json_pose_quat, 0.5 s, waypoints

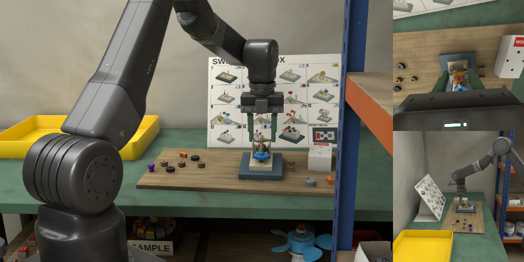R 669 17 88, 0 0 -100, 48 -88 0, 47. Base. Camera -322 -582 467, 73 61 -30, 63 -77 -4
{"arm": {"position": [0.669, 0.017, 0.088], "rotation": [0.002, 0.968, 0.250, -0.002], "gripper": 0.047}, "base": [0.000, 0.000, 0.000]}

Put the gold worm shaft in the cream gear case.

{"arm": {"position": [0.669, 0.018, 0.072], "rotation": [-0.001, 0.967, 0.254, 0.001], "gripper": 0.045}}
